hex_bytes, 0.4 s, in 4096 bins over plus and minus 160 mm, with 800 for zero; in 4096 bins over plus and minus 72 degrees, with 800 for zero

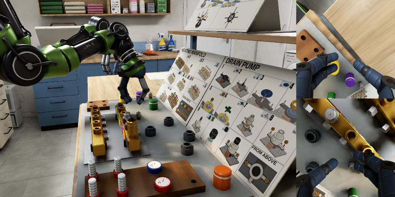R -59 260 827, -3 100 1, -90 -3 44, 28, tips 0 -23 145, 12 22 147, -12 22 146. L -190 218 1195, 0 100 0, 52 0 85, 28, tips 0 23 145, 12 -22 146, -12 -22 146. Base. Camera 377, -1 30 95, 100 2 0

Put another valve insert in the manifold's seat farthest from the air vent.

5E5890874829801871C4F800800800800800800800800800800800800800800800C75800800800800800800800800800800800800
